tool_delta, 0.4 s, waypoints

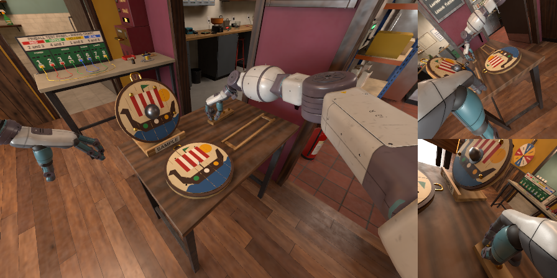R 29 524 808, 0 100 1, -97 -1 24, 5, tips 22 45 153, 30 70 154, 5 70 155. L -439 412 345, 0 100 0, -77 0 -64, 119, tips 21 14 152, 30 -130 154, 6 -130 154. Base. Head -23 41. Camera 1383, 0 65 76, 100 0 0

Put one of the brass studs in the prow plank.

R500500491500500500495t501513496i500493497m500494497 L500500500t500500500i500500500m500500500 B500500500
